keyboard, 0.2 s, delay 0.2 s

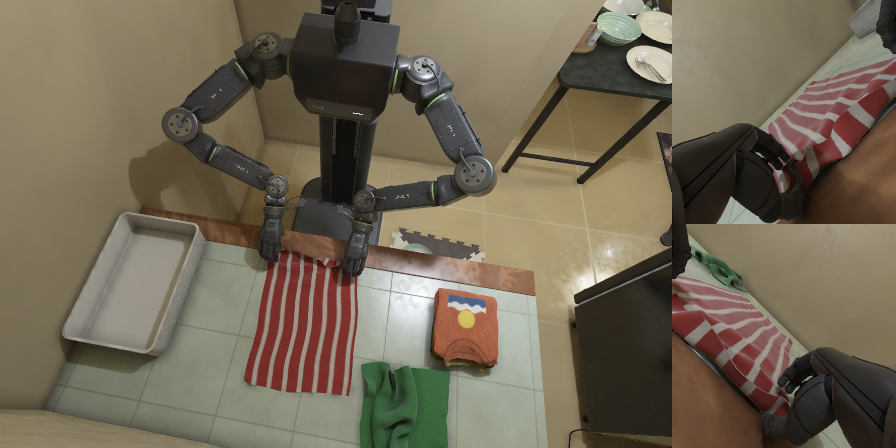R -156 1027 436, -4 93 -36, -9 -36 -93, 35, tips 14 17 103, 18 64 105, 4 64 105, -10 64 102, -23 65 92. L 58 1029 395, -10 93 -35, 25 36 90, 35, tips 13 -17 102, 18 -65 105, 3 -64 105, -11 -64 102, -23 -65 92. Base. Camera 1909, 2 89 46, 100 -2 0

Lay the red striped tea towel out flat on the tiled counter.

R> r1 w2 i2 z8 L> d1 w2 i2 q1 z13 thumb -1 0 1
